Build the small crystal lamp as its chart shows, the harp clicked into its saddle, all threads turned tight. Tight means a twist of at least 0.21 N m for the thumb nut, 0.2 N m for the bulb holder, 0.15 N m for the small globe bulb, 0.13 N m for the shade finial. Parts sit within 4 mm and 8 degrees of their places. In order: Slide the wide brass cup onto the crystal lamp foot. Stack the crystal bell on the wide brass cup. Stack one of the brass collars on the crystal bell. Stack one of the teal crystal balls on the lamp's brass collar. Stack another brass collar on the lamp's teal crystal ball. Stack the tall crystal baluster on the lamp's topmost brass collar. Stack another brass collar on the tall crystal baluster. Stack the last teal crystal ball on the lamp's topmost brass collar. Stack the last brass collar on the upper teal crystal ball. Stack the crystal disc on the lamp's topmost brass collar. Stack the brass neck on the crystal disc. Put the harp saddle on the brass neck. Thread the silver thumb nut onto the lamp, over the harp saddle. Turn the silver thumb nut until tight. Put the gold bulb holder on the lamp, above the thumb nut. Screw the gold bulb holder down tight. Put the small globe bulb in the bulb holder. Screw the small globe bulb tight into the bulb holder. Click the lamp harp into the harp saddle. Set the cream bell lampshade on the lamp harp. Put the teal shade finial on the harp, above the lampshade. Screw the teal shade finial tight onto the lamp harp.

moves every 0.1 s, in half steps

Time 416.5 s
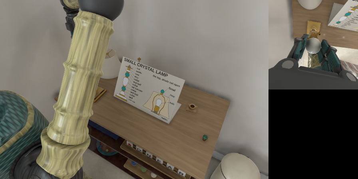C545 R423633478500600500571500429043e478541377

R500502500500574500500e513510506
R500502500500570500500e513508506
R497500501500552500500
R499500502500526500500
hold
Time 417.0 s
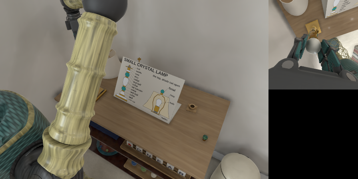C545 R423633478500600500535500406043e480542377

hold
R498500499500502500518
hold
hold
hold
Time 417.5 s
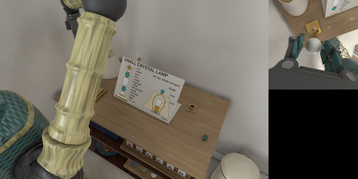C545 R423633478500600500534500406061e479542377

hold
hold
R500478500
R500454500
R504438502
R511436505500500500497
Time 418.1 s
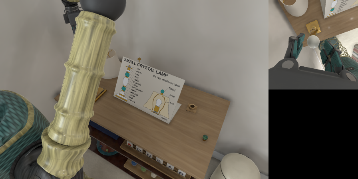C545 R423625478500600500534500406061e479540375

R534456513498502499500
R558484522500504500494
R581508530500506500500
R594520536500506500497
R592534539500506500500
